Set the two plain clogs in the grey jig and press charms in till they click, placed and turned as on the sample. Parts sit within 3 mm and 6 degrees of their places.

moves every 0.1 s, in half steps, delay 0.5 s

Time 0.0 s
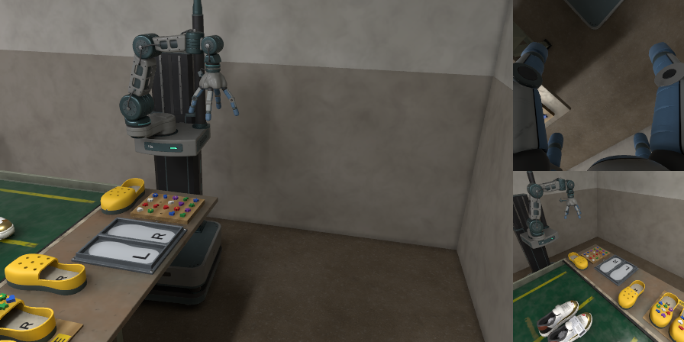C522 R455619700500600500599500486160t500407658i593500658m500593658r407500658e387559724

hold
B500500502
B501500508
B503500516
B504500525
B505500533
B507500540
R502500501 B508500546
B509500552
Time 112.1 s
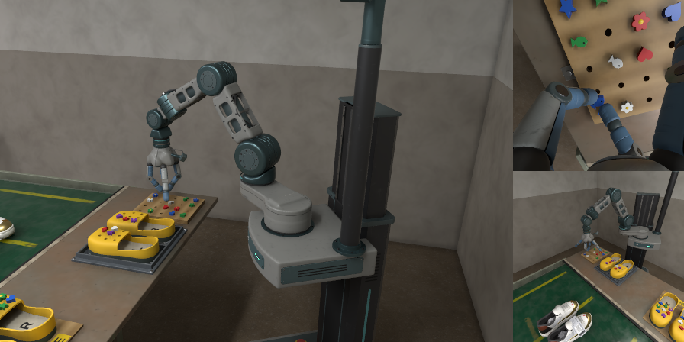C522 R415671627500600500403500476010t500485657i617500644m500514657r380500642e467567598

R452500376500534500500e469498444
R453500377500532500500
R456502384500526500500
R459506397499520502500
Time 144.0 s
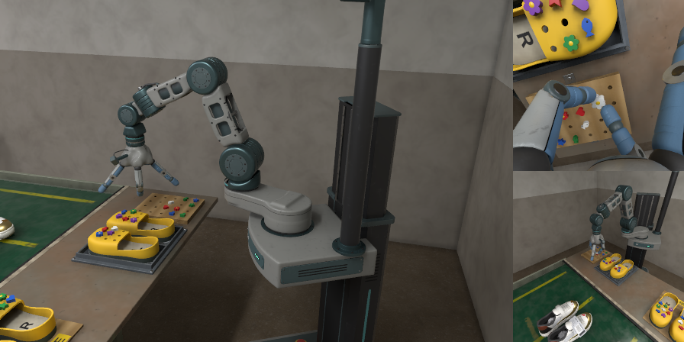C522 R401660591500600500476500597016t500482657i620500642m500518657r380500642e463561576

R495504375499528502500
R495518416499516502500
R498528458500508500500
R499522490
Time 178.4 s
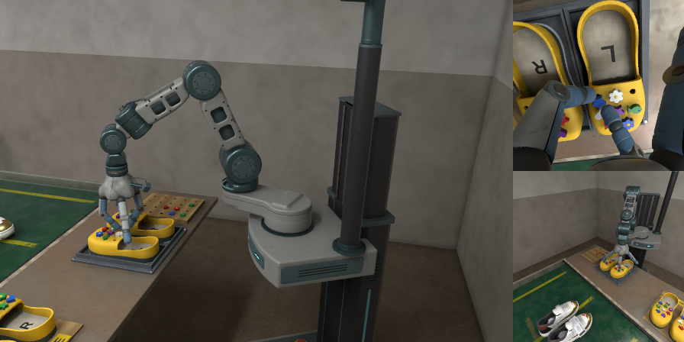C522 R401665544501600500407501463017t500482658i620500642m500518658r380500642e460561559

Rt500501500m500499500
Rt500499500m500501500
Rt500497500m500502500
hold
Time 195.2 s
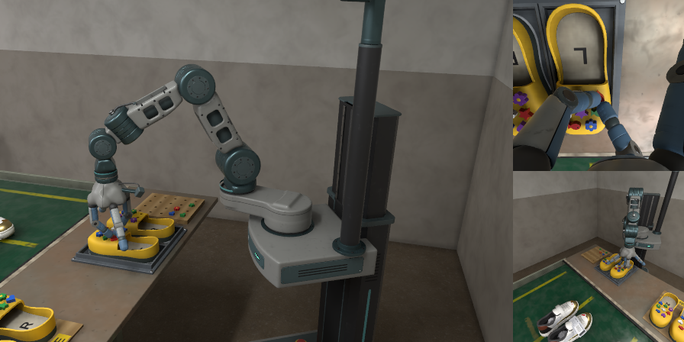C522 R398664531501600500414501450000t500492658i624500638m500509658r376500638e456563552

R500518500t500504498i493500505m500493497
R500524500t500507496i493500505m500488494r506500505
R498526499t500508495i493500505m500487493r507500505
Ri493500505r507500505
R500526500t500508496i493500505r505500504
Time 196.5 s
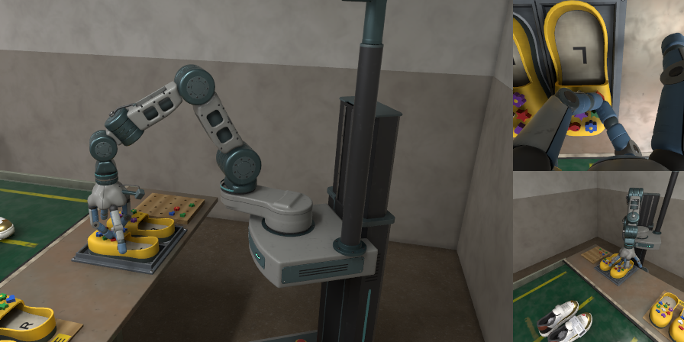C522 R398665531500600500414500450000t500494656i604500652m500508657r393500652e456563552

R554498616500498500500t500488501i513500491m500513501r488500490
R556500620i508500493
R555502621
R553502620
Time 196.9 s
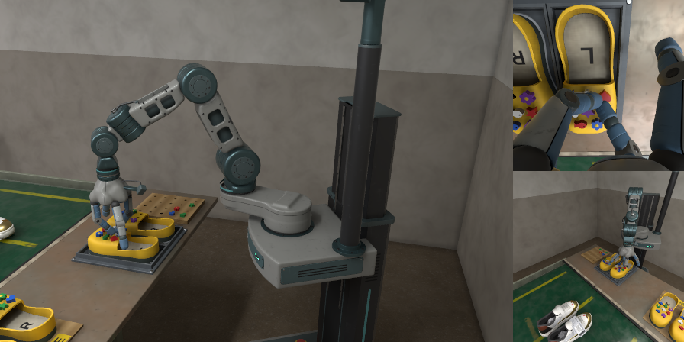C522 R400662536500600500414501450000t500493657i601500654m500508657r392500651e459562555

R556502620
R556502620e548500550
R546522601501498498500
R534558569
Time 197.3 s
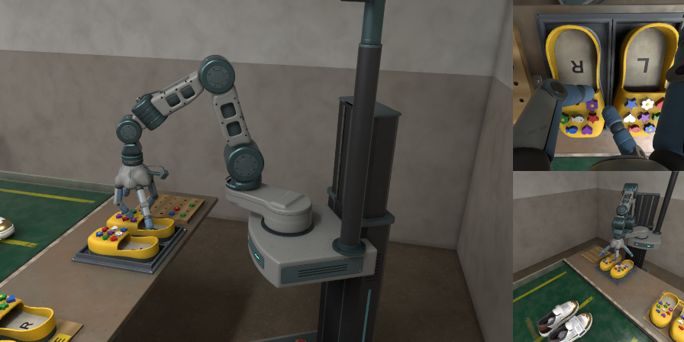C522 R412661563500600500414500449024t500478657i621500640m500522657r377500639e474558571

R518574535
R506562513
R502536504
R498514499
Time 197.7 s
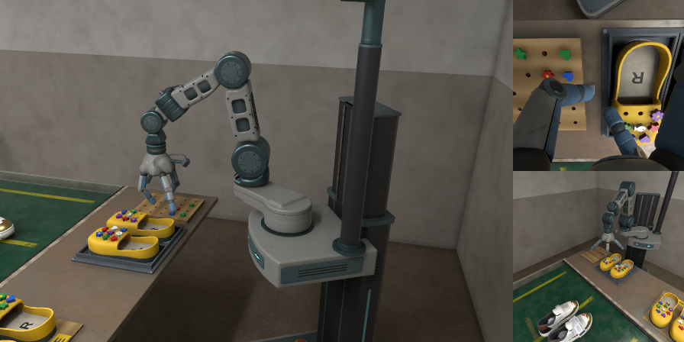C522 R424662588500600500414500449025t500478657i624500638m500522657r376500638e483557581

hold
hold
R500508500
R500516500
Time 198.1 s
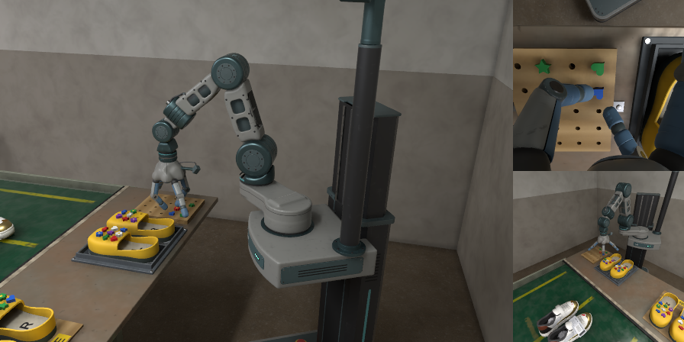C522 R427674595501600500415501448025t500478657i624500638m500522657r376500638e478559584

R500518500
R500514500
hold
hold
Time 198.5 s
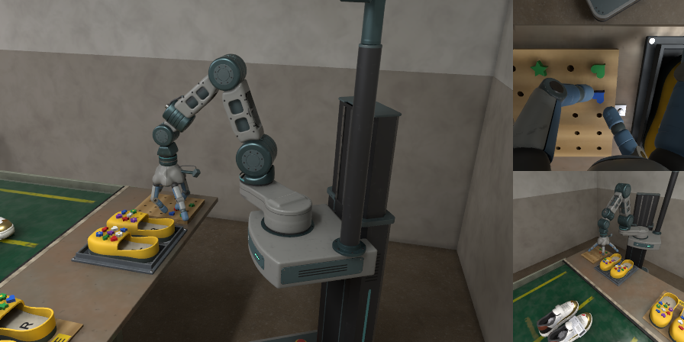C522 R427676595501600500415501448025t500478657i624500638m500522657r376500638e477560584

Rt500505500m500496500
hold
Rt500505500m500496500
Rt500505500m500496500
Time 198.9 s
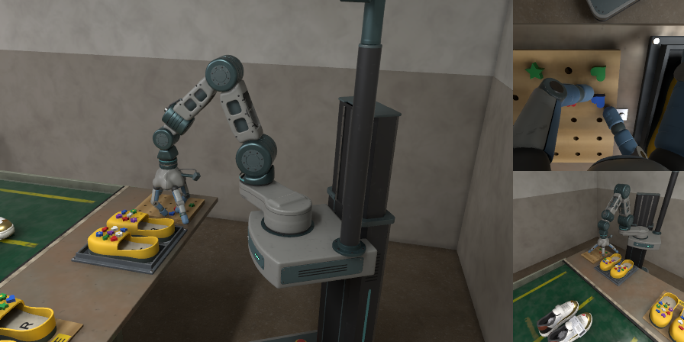C522 R427679595501600500415501448025t500478657i624500638m500522657r376500638e474561584

Rt500501500m500499500
Rt500501499i499500501m500498499r502500501
Ri499500502r503500502
R500502500i498500502r504500503
R500500500i496500503r504500503
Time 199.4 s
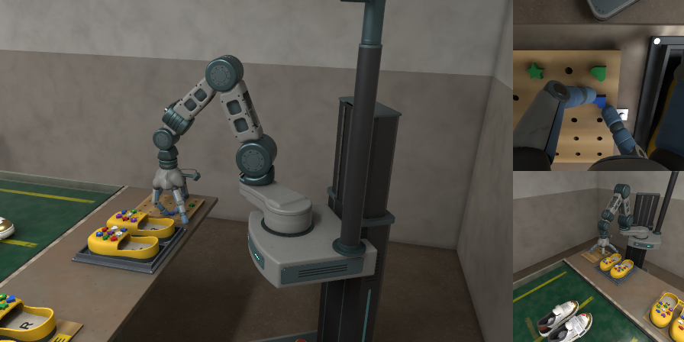C522 R427679595501600500415501448017t500483658i624500638m500519658r376500638e474561584

Ri495500504r502500502
Rm500498499
Rr501500501
Rr502500502
Ri499500501
hold
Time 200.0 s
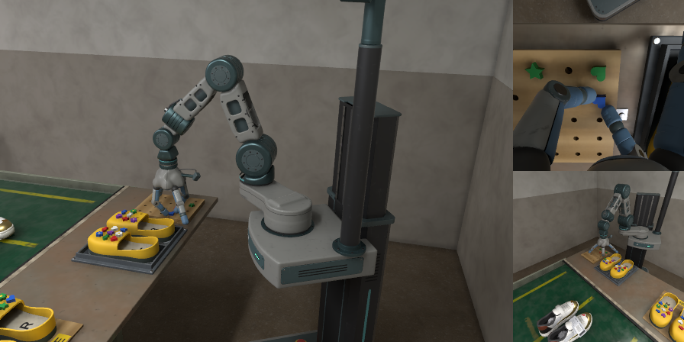C522 R427679595501600500415501448017t500483657i619500642m500519657r381500642e474561584

R503500499
hold
R502502501
hold
R500500500
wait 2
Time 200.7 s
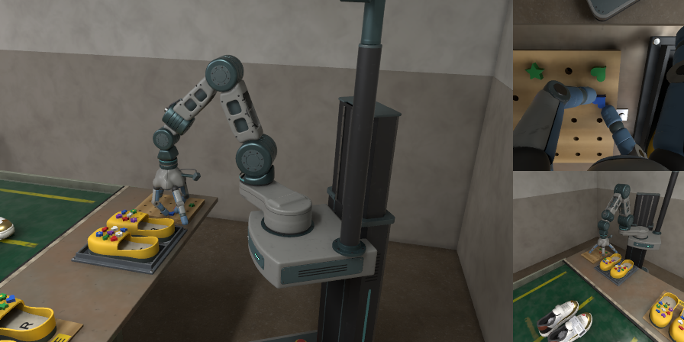C522 R427679595501600500415501448017t500483657i617500644m500519657r382500644e474561584

R500498500
R499496502
R499494502
R500494500
R498492499
R498488499
R500474500
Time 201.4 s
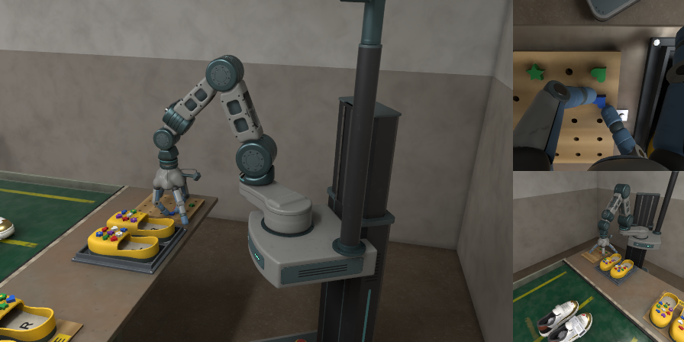C522 R427679595501600500415501448017t500483657i617500644m500519657r382500644e475561584

R499456497500498500500
R487430487500480500500
R472414470500456500500
R450438444500434500500
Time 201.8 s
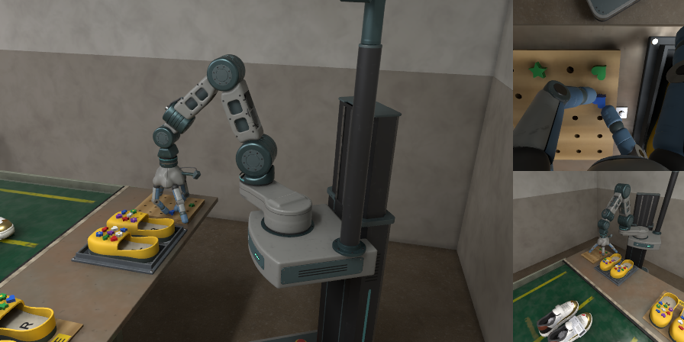C522 R427677595501600500415501448017t500483657i617500644m500519657r382500644e476560584

R432474425500422500500
R421498416498422499500
R428508420498432499500
R454518446500456500500
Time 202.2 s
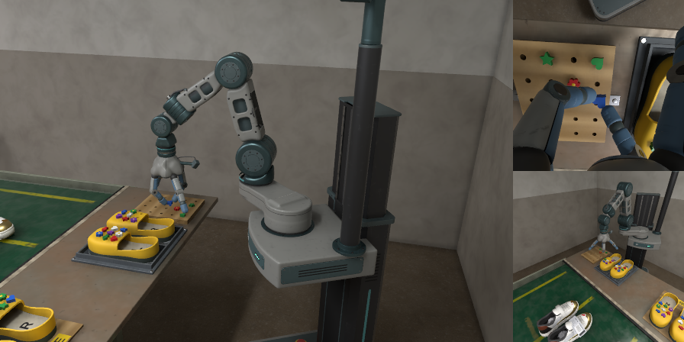C522 R425666593500600500420500440017t500483657i617500644m500519657r382500644e481558582

R479528474502480501500
R494520494
R498508499499500502500
hold
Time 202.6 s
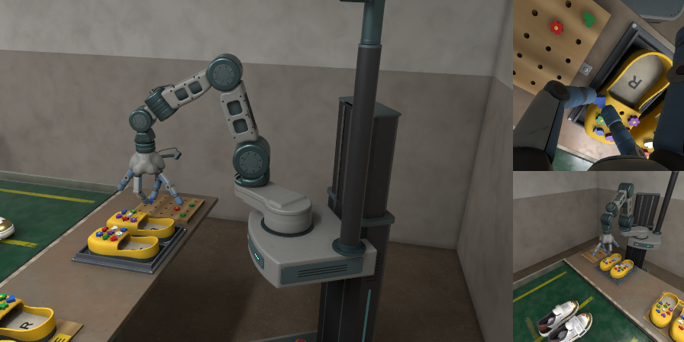C522 R411660578501600500462500407017t500483657i617500644m500519657r382500644e476559577

hold
R502500504
hold
R501502503
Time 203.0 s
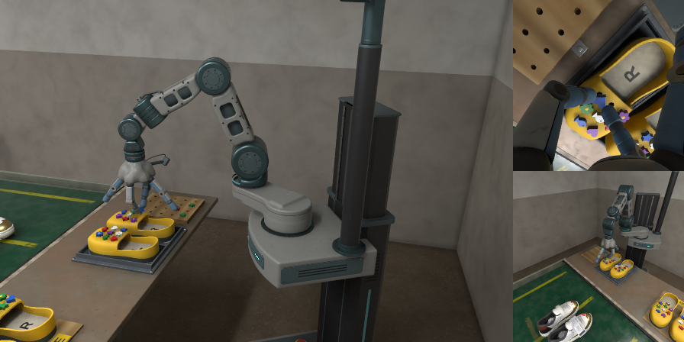C522 R407664573501600500476501403017t500483657i617500644m500519657r382500644e468561574

R500504500
R500504500
R500506500
R500506500
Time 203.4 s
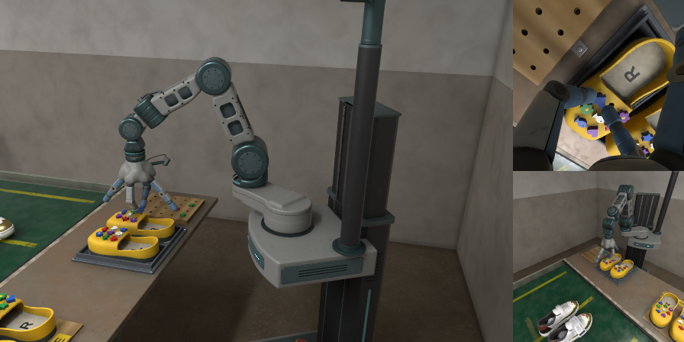C522 R407665573500600500476500403017t500483657i617500644m500519657r382500644e468561574

R500506500
Rm500499500
Rt500499500m500501500
R500496500t500498500m500502500
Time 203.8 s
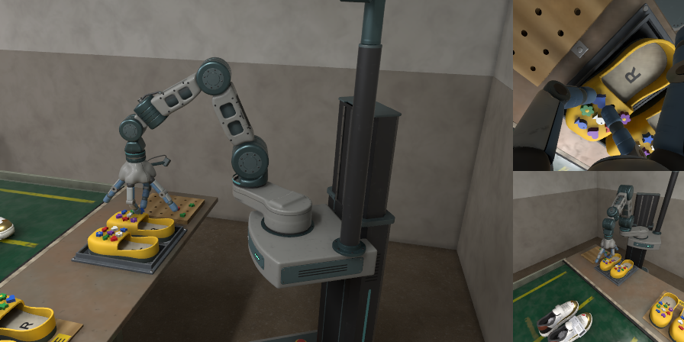C522 R407666573500600500476500403017t500483657i617500644m500519657r382500644e467561574

R500492500t500499500m500501500
R503488499t500496500i501500499m500502500r499500499
R507488497i504500497r496500497
Ri505500496m500502500r495500496
